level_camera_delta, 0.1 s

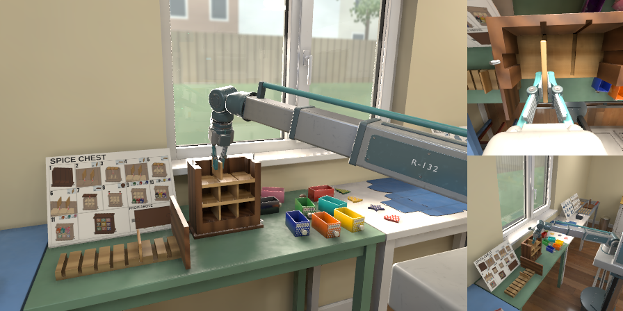R -52 272 1035, -10 96 27, 94 0 35, 7. Base. Camera 1318, 0 23 97, 100 0 0

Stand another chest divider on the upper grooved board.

R495507515500500500493
